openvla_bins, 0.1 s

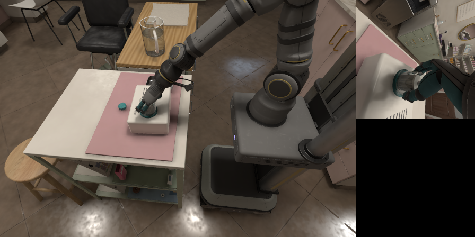R -109 -47 649, -33 32 89, -63 62 -46, 50, tips 12 7 105, 20 70 106, 5 70 106. Base. Camera 619, -1 -60 -80

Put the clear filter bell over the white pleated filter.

128 129 129 128 128 128 110 128 128 128 128 128 128 128 128 128 128 128 128
